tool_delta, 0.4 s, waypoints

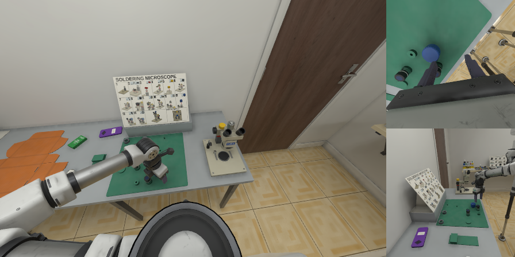R -162 603 269, 0 100 0, 80 0 -60, 66. Base. Camera 678, 0 72 70, 100 0 0

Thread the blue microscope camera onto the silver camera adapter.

R519450500500500500500 B500500500
